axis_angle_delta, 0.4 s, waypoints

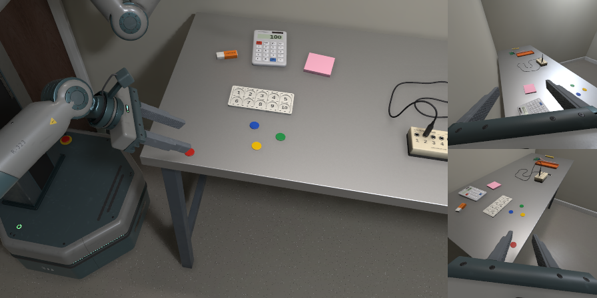R 566 -186 916, 63 37 -68, 42 -90 -9, 54. L 653 325 1056, 88 -23 -42, -24 -97 5, 128. Camera 768 -726 1619, -12 59 -80, 98 19 0

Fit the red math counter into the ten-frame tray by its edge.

right position: -0.2 3.6 -7.3; rotation: -0.73 0.49 0.48 12.6
left position: 0.0 0.0 0.0; rotation: -0.58 -0.74 -0.33 0.1
